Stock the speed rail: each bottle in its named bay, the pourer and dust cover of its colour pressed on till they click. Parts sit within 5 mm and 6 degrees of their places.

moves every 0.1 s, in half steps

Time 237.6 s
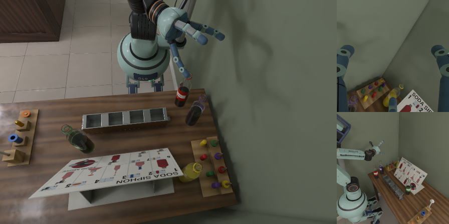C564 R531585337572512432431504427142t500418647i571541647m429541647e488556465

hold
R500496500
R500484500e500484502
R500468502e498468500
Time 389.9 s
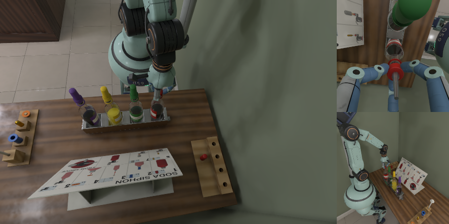C564 R505638337500600500523500597022t500485644i519512644m485510644e480522401

R500498502
R500494502
hold
Rt500527483i466479475m532482475
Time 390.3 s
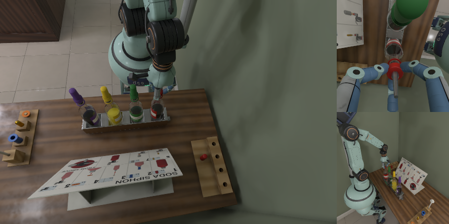C564 R505637337500600500523500597022t500484645i519512645m484509645e480522402

R500496500t500530481i463477471m535480471
hold
Rt500523486i470482480m529484480
R500498500t500508496i489493495m511494495
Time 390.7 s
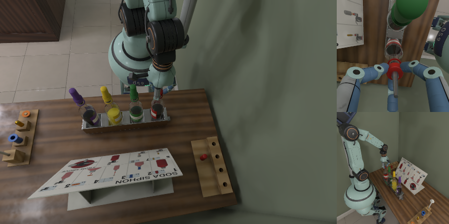C564 R505637337500600500523500597022t500484645i519512645m484509645e480522402

Rt500499500i501500500m499501500
R500488500t500497500i503501500m498502500
R500472500t500496500i504502500m497503500
R500452500t500484500i512506500m489507500
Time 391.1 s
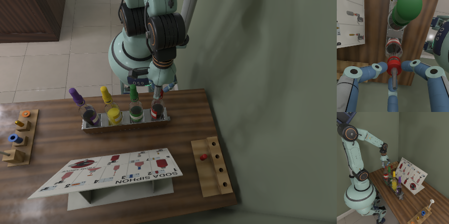C564 R505633337500600500523500597031t500479646i522514646m480511646e479522404

R500440502i509504501
R500440502t500490501i505502501m492505501
R500448500498500498500
R504460496490498495500
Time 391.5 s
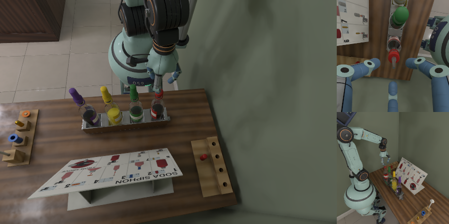C564 R505620337501600498523502597052t500466647i530517647m471517646e476522412

R509468491481496493500
R519474482473496490500
R532480469469496486500
R545496458467494487500
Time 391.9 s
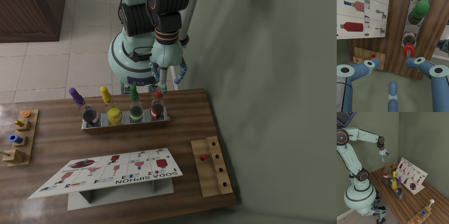C564 R511615331510597477520521596052t500466647i530517647m471517647e472523419

R552516452467494487500
R560540447473494484500
R564558445477494486500
R564566443485494489500
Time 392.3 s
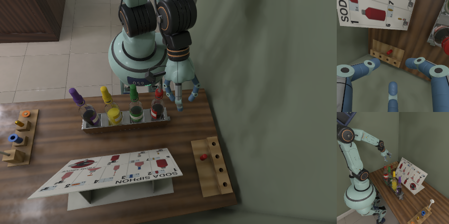C564 R524624319520590460519536591052t500466647i529517647m471517647e474522411

R564570447493494492500
R562572447500494498500
R560576449506494502500
R560578451510494505500
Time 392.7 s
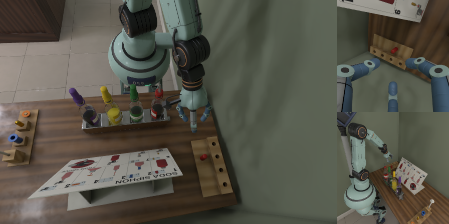C564 R538640307522590463515534593052t500466647i529517647m471517647e486524388

R560580451515496509500
R558580451521496512500
R557580453523496514500
R555580458525496516500
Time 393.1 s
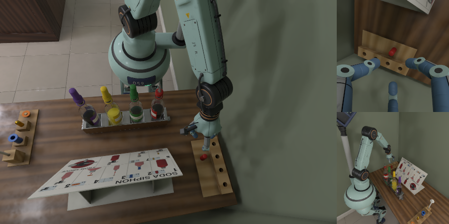C564 R550658297513597479509520598052t500466647i529517647m471517647e502535364

R551580460527498518500
R542570467525498516500
R532556475521498512500
R521538484515498509500
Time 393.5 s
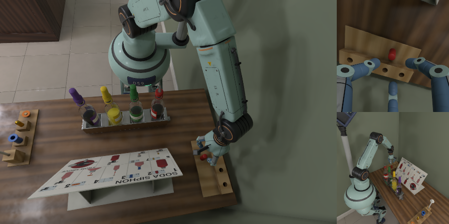C564 R558672291502600498506502600052t500466647i529517647m471517647e516553348

R511522493508498505500
R504510498
hold
hold
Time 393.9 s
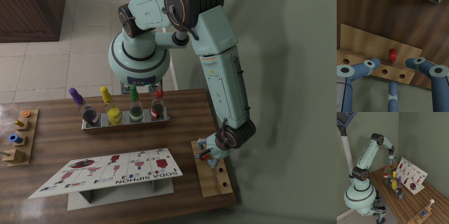C564 R559674291500600500505500600052t500466647i529517647m471517647e518557345

hold
R500512500t500506500i495497500m504497500
R502524498
R502542498t500506500i495497500m504497500
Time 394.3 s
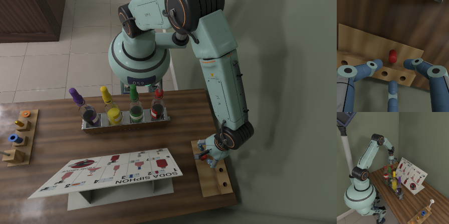C564 R559677291500600500505500600045t500470647i526515647m473515647e519558344

R502556498t500506500i495497500m504498500
R502556500t500506500i495497500m504498500
R500548500t500506500i495497500m504498500
R500536500t500506500i495497500m504498500
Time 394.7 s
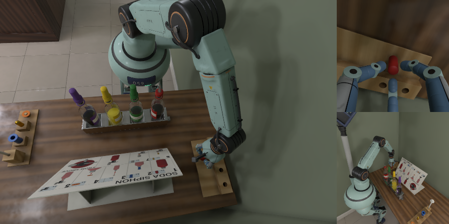C564 R559690290500600500505500600031t500478647i520512647m478513647e522565340

R500524500t500506500i495497500m504498500
R500512500t500506500i495497500m504497500
R500504500t500506500i495497500m504497500
Rt500506500i495497500m504497500
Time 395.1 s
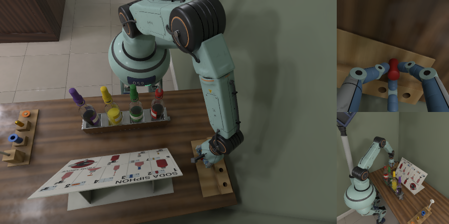C564 R560692290500600500506500600019t500485647i515509648m483510647e522567339

Rt500500499i499499499m505498500
Rm505498500
Rt500504498i496497498m502500499
R500498500t500510497i490494496m506497497
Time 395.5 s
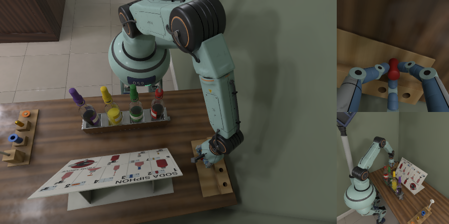C564 R560692290500600500505500600018t500484647i516509647m486508647e522567339

R500490500t500513495i485491493m510494494
R500480500
R498468502496502496500i486490492m511493493
R494460504489502493500m511494494
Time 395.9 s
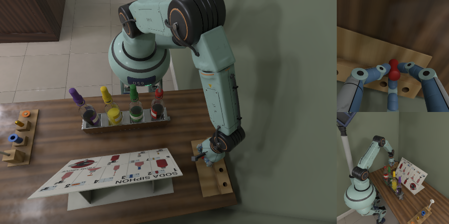C564 R559687291502600497506503600015t500487647i514510647m486508646e521563341

R487442511481502489500
R477426518477502484500
R468414527475504482500
R458410531477504484500
